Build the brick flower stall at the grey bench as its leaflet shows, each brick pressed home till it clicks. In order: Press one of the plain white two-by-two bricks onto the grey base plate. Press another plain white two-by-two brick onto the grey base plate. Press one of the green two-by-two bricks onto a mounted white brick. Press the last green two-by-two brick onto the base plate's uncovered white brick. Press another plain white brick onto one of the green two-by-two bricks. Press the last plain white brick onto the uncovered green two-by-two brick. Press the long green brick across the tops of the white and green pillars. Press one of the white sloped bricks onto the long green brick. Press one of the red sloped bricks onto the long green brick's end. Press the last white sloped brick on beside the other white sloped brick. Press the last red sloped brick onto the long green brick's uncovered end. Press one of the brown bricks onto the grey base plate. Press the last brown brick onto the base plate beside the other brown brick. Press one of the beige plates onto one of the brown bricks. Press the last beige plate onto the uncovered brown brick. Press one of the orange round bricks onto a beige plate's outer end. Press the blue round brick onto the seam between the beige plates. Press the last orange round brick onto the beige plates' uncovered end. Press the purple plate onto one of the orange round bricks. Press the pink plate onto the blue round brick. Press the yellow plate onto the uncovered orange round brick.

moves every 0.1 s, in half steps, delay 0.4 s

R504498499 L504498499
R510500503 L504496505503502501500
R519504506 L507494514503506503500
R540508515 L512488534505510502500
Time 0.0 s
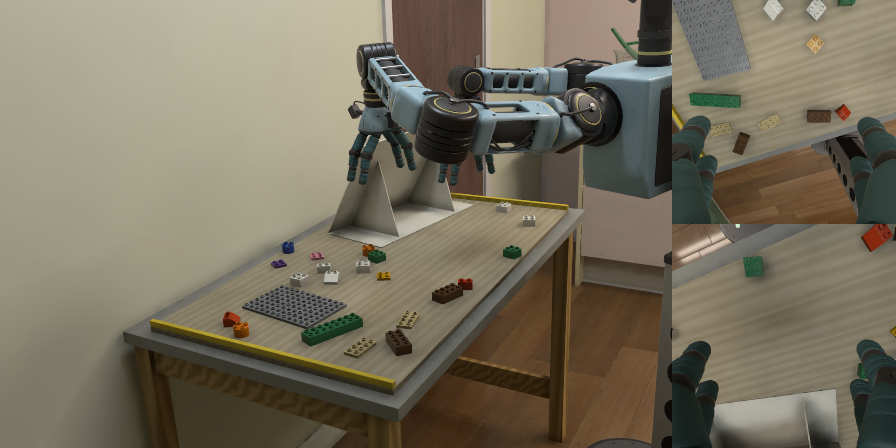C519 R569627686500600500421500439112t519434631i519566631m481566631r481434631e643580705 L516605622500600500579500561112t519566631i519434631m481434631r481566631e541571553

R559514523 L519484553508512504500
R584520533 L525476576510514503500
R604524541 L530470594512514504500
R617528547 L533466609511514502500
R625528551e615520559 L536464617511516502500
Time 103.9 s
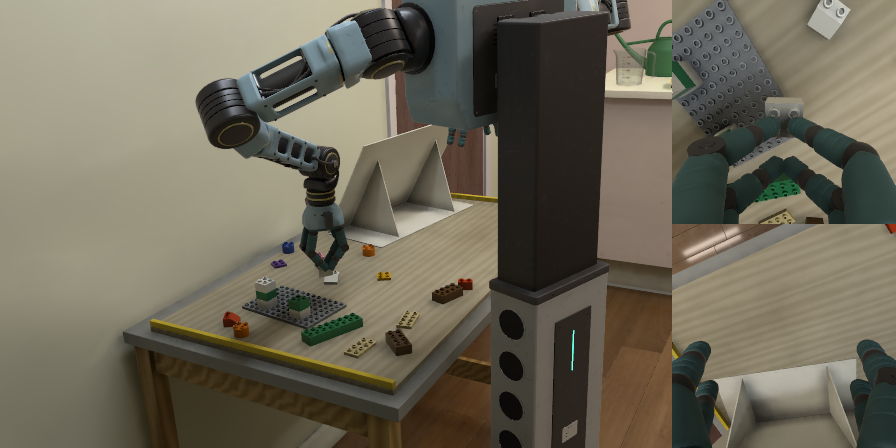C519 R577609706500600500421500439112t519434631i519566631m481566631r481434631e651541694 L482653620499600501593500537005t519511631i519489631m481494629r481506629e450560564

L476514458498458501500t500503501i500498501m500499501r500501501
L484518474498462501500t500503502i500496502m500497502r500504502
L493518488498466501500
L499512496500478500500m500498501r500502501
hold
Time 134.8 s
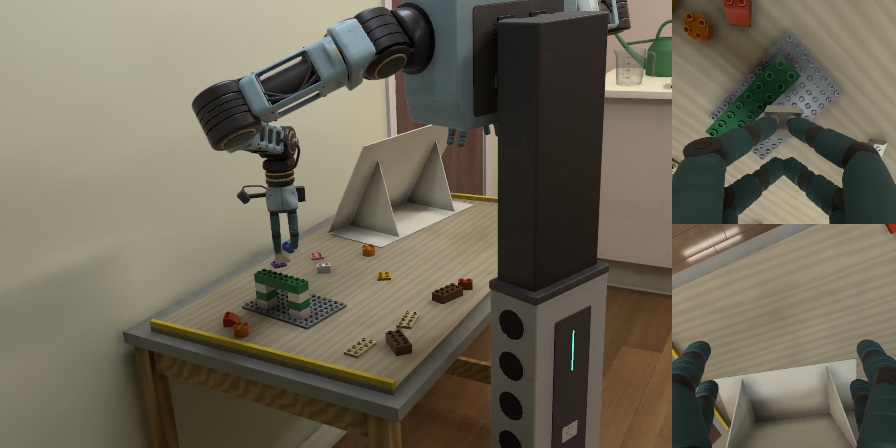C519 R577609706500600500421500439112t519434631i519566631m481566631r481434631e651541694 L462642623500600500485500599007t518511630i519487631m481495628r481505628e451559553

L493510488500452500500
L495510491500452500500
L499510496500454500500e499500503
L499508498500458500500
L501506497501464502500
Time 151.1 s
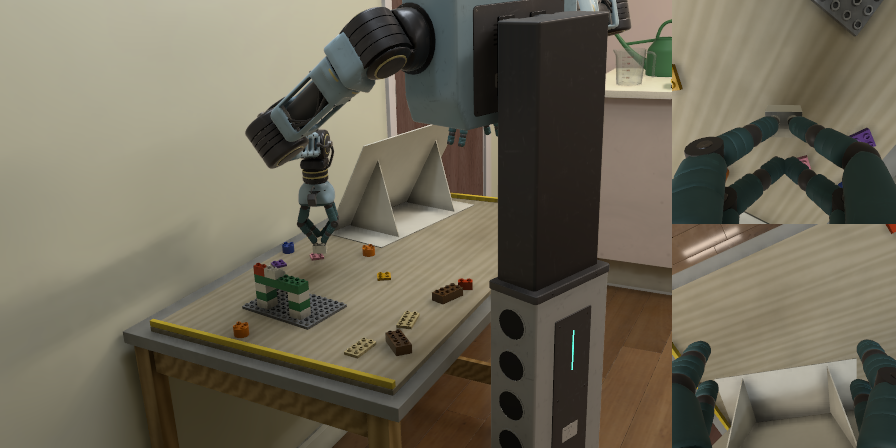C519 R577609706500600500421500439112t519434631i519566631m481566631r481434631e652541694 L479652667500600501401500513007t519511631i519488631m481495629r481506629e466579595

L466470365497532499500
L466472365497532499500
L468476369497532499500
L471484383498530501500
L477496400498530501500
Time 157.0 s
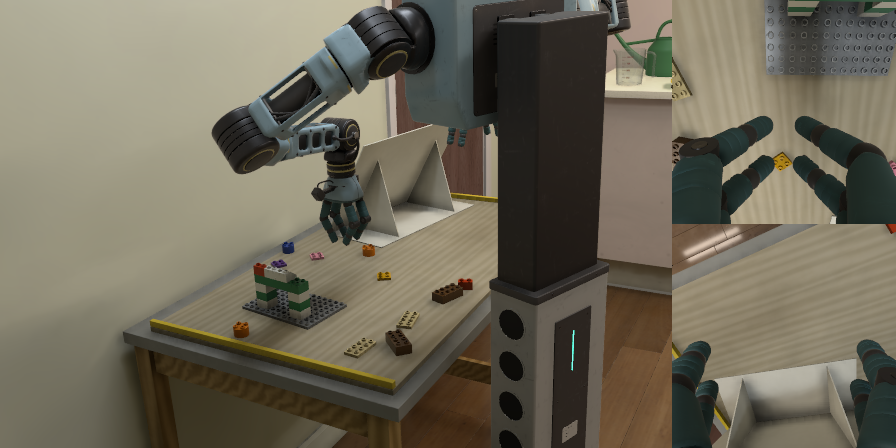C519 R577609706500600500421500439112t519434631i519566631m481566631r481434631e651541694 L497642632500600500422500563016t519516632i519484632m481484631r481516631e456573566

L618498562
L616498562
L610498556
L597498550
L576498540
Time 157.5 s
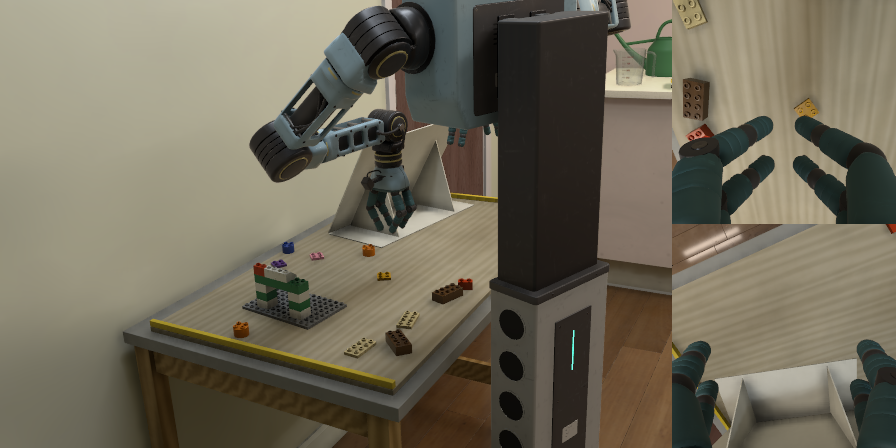C519 R577609706500600500421500439112t519434631i519566631m481566631r481434631e651541694 L523642646500600499422500563016t519516632i519484632m481484631r481516631e468584589

L554498527
L533498516
L517500507
hold
hold
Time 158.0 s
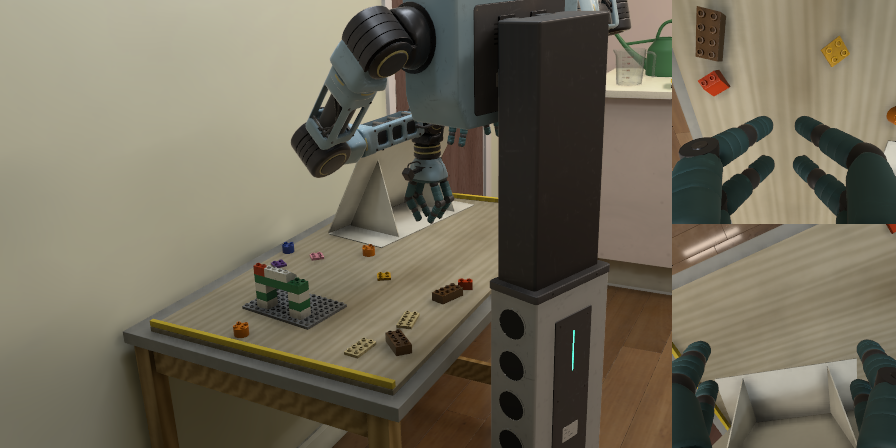C519 R577609707500600500421500439112t519434631i519566631m481566631r481434631e651541694 L544641658500600499422500563016t519516632i519484632m481484631r481516631e486587606

hold
B499500500
B491501500
B476503500
B461505500
B452505499
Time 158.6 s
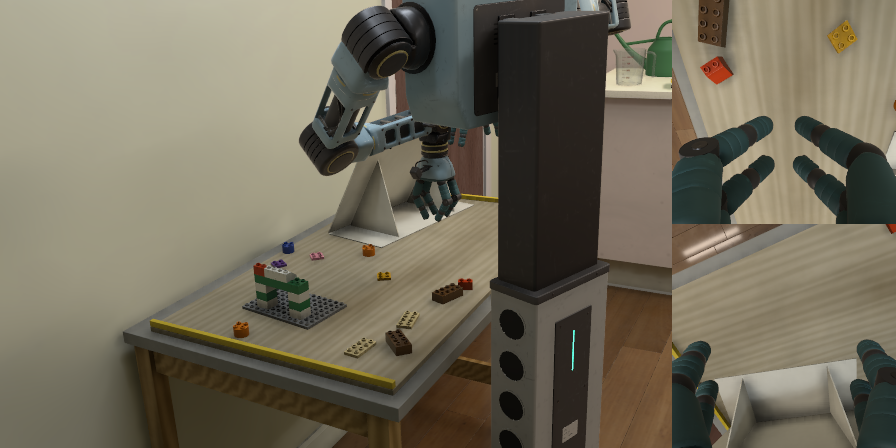C519 R577609706500600500421500439112t519434631i519566631m481566631r481434631e651541694 L547641659500600500422500563016t519516632i519484632m481484631r481516631e490587608

B452505499
B459505500
B472504500
B488501500
hold
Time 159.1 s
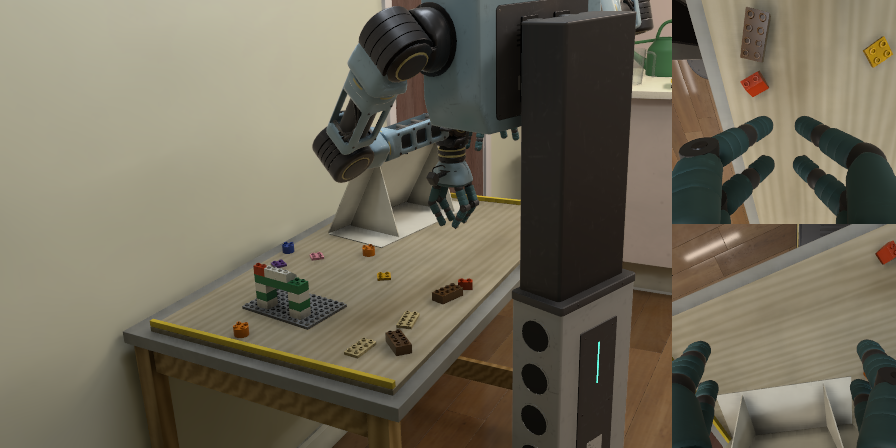C519 R587609690500600500421500439112t519434631i519566631m481566631r481434631e660541680 L557641643500600500422500563016t519516632i519484632m481484631r481516631e497587595

L494502506
hold
hold
hold
hold
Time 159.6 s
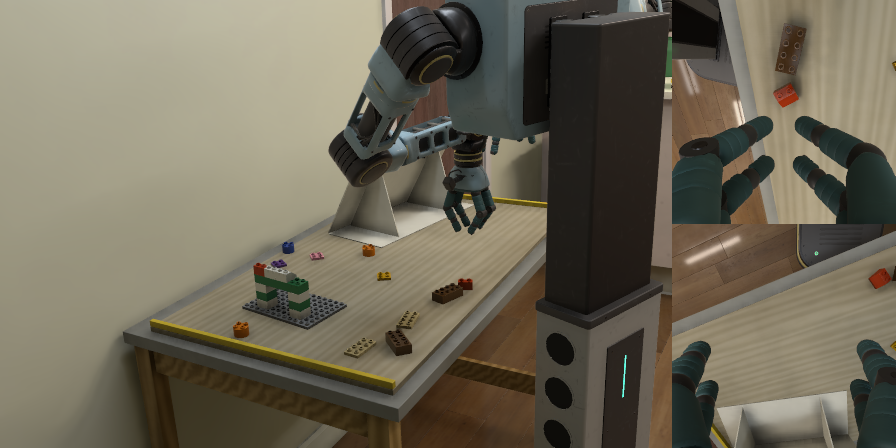C519 R592609683500600500421500439112t519434631i519566631m481566631r481434631e666541670 L561641636500600500422500563016t519516632i519484632m481484631r481516631e504587584

hold
hold
hold
hold
hold
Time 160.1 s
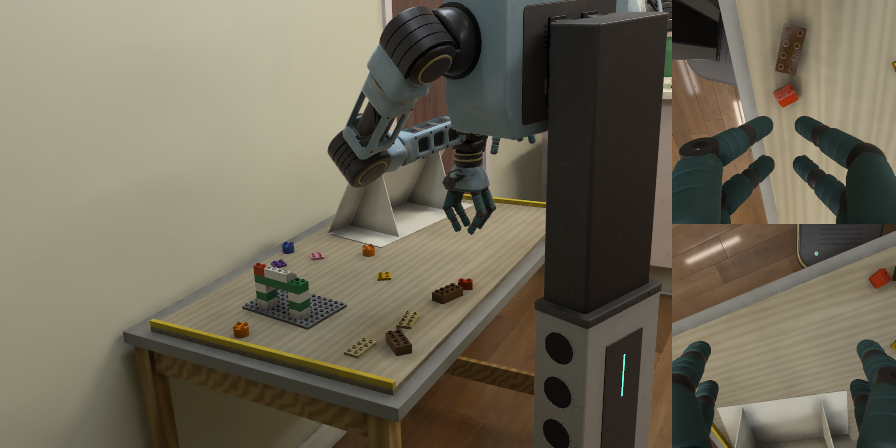C519 R592609682500600500421500439112t519434631i519566631m481566631r481434631e666541670 L562641635500600500422500563016t519516632i519484632m481484631r481516631e504587585

hold
L499506498500492500500
L497516499500482500500
L497530499500472500500
L496544499500466500500
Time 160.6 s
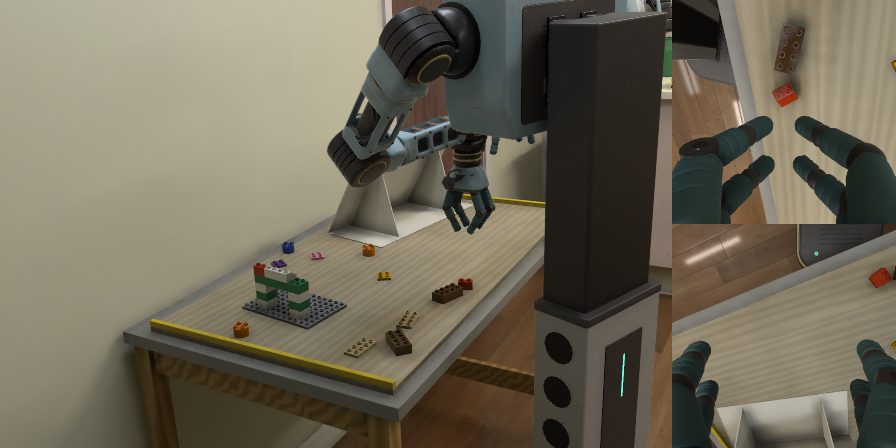C519 R592609682500600500421500439112t519434631i519566631m481566631r481434631e666541670 L561641635500600500422500563016t519516632i519484632m481484631r481516631e504587585

L496560501500462500500
L496570501502460499500
L496570499503460501500
L496562499503462501500
L497546499501466502500
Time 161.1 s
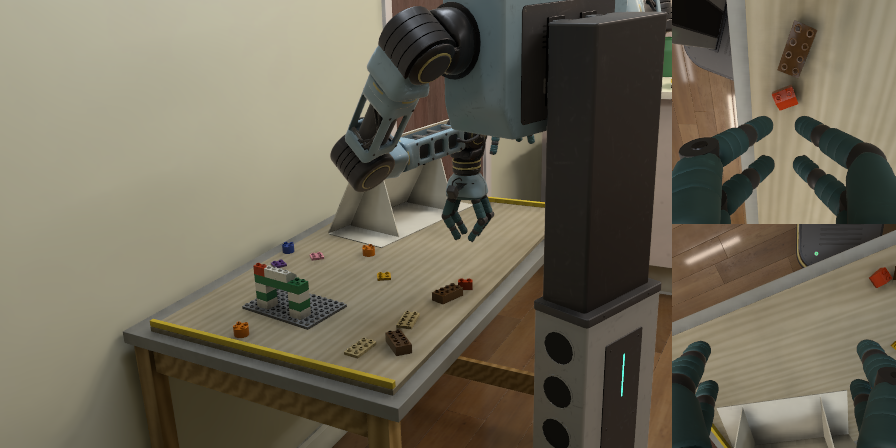C519 R592609683500600500421500439112t519434631i519566631m481566631r481434631e666541670 L561647636500600499413501549016t519516632i519484632m481484631r481516631e505589583

L497532499500472500500e510506498
L499518498500480500500e503500501
L499508498502490499500
hold
hold
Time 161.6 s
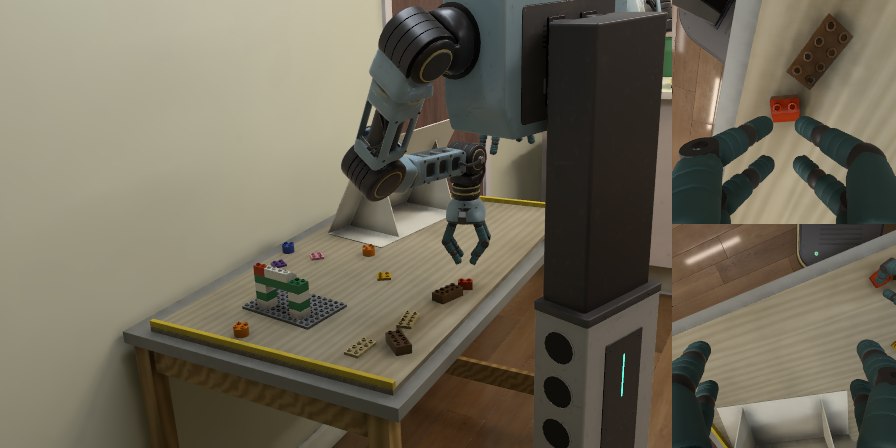C519 R592609683500600500421500439112t519434631i519566631m481566631r481434631e666541670 L560660636500600500403500523016t519516632i519484632m481484631r481516631e510593580

hold
L499508496
L497516497
L496524495
L496528495
L497528497
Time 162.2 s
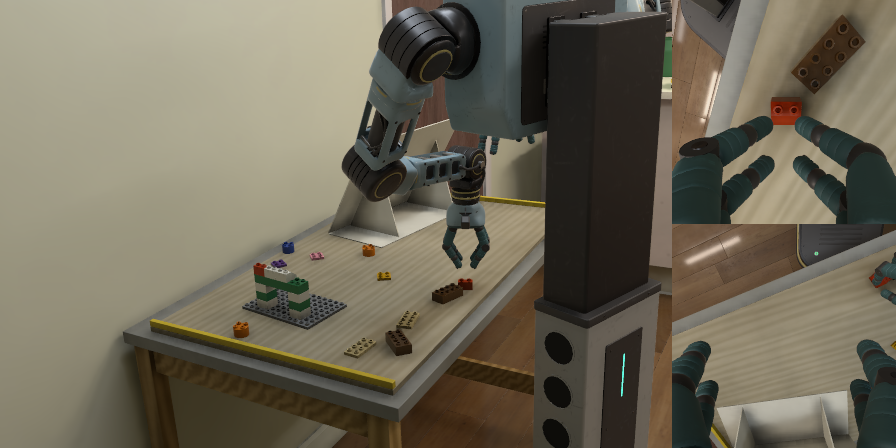C519 R592609683500600500421500439112t519434631i519566631m481566631r481434631e666541670 L560662636500600500401500517016t519516632i519484632m481484631r481516631e510593580

L499524498t500494499i500506499m500504500r500495500
L499516498
L501510497t500495500i500506500m500504500r500495500
L499506496t500499499i500502499m500502499r500497499
Lt500493497i500510496m500509496r500490496
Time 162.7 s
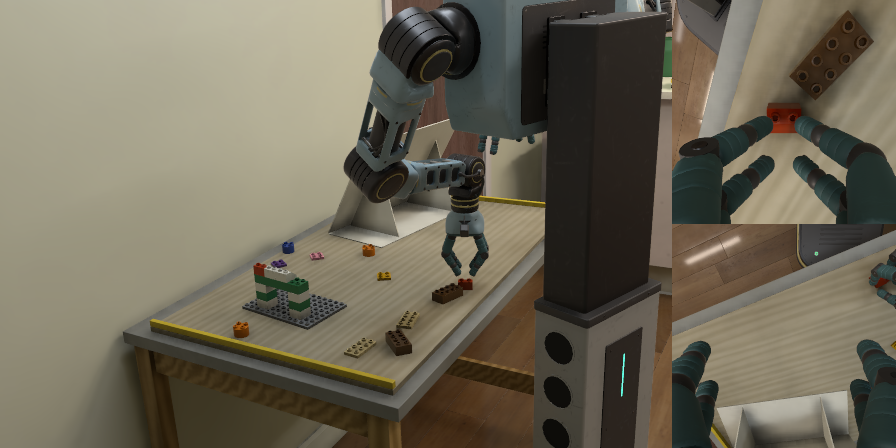C519 R592609683500600500421500439112t519434631i519566631m481566631r481434631e666541670 L560667636500600500401500517016t519516632i519484632m481484631r481516631e511594579

Lt500488494i500518491m500516492r500483491
L499504496t500486493i500521489m500518491r500482490
L499494496t500485493
L499480496i500522489m500515492
L496454495500502500500t500484493i500523488m500515492r500485491
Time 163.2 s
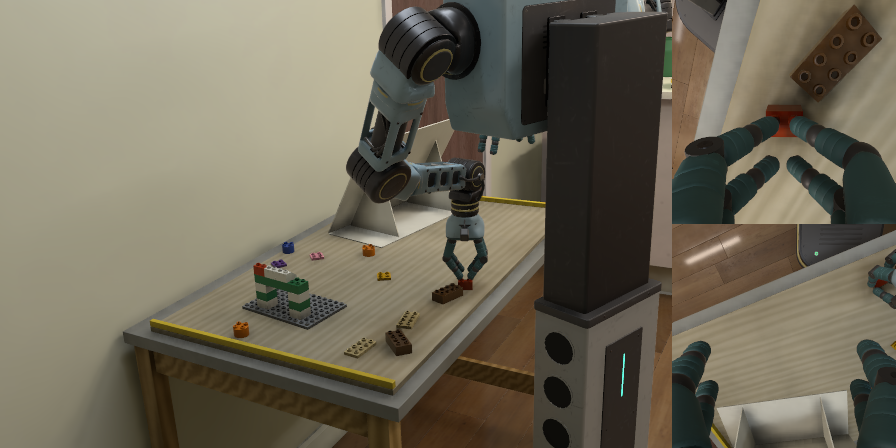C519 R592609682500600500421500439112t519434631i519566631m481566631r481434631e666541670 L560669636500600500402500517008t519512631i519488631m481490630r481509630e512594580

L492432495500508500500
L475414490500512500500
L452410483500514500500
L425420474500516500500
L399438466500516500500
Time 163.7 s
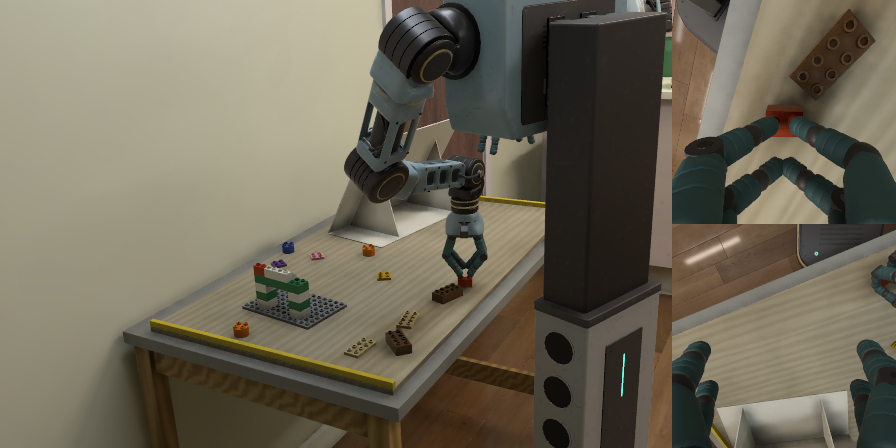C519 R592609683500600500421500439112t519434631i519566631m481566631r481434631e666541670 L560666636500600500402500517007t519512631i519488631m481494628r481505628e511593579

L384456461498516501500
L374468458498516501500
L372476457498518501500
L372478457498518501500
L371480455498516501500
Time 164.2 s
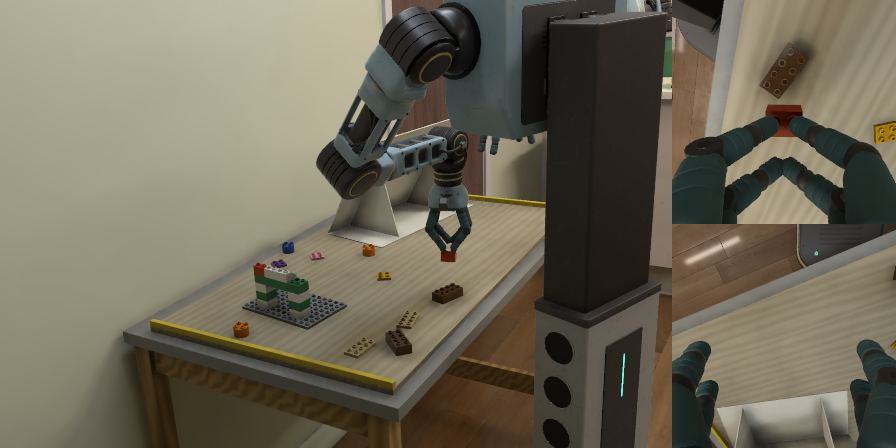C519 R592609683500600500421500439112t519434631i519566631m481566631r481434631e666541670 L548649633500600501404500527007t519512631i519488631m481494628r481505628e497590575

L372480457500516500500
L372480457500516500500
L372480457501516502500t500485493i500522488r500486492
L372480457499516503500
L374480456499516503500
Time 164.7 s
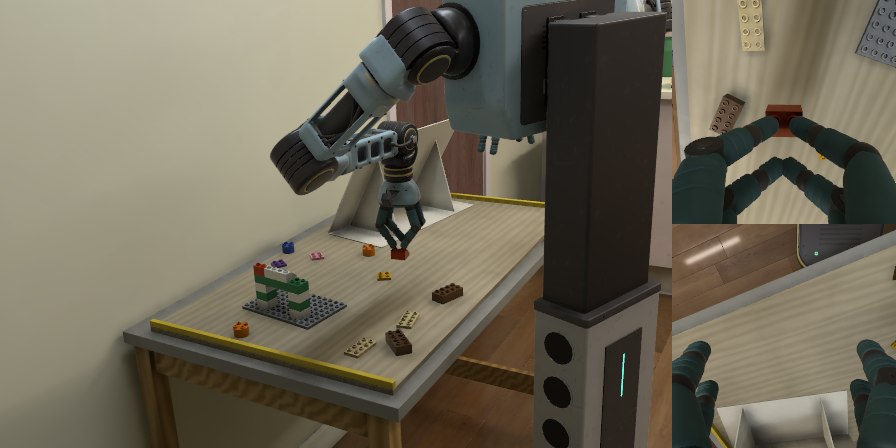C519 R592609683500600500421500439112t519434631i519566631m481566631r481434631e666541670 L521644624500600500408500539007t519512631i519488631m481494628r481505628e479582561

L376482458498516501500
L379484459500516500500
L392494465500516500500
L408504469501516502500
L439516479501516502500
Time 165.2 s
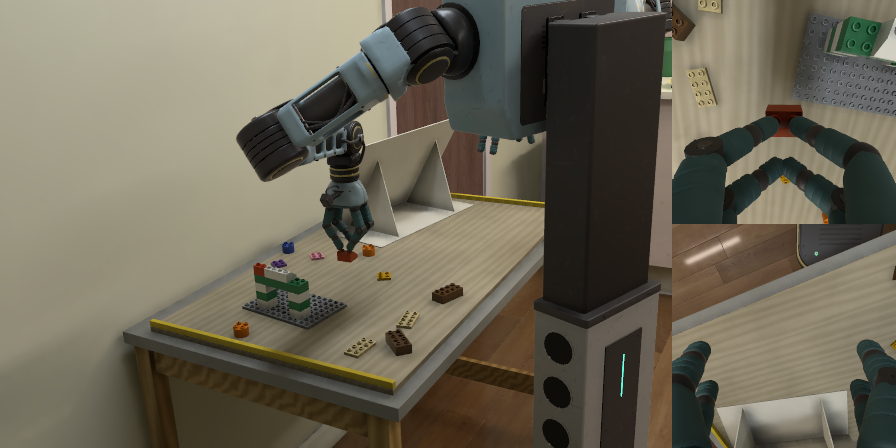C519 R592609682500600500421500439112t519434631i519566631m481566631r481434631e666541670 L494640615500600500413500550007t519512630i519488631m481494628r481505628e469570544

L466522487501512502500
L487518494500508500500
hold
hold
hold
